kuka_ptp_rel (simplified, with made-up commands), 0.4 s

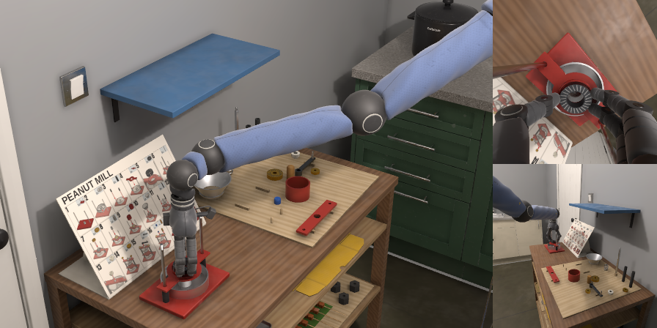R joints 55 4 -2 32 -34 -83 -51, 1070 -252 893, 4 0 -100, 12 99 0, 51, tips 0 -37 177, 15 36 178, -15 36 178. Torso joints 919. Base. Camera 1410 1324 2129, -27 -82 -51, -95 32 -1

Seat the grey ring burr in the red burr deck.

PTP_REL {A1 -0.36, A2 -0.78, A3 4.22, A4 6.04, A5 -3.91, A6 -6.88, A7 2.16}
GRIP(65.0)
SET_thumb({thumb_x 0.0, thumb_y -9.4, thumb_z 0.2})
SET_index({index_x 0.0, index_y 8.2, index_z 0.2})
SET_middle({middle_x 0.0, middle_y 9.1, middle_z 0.1})
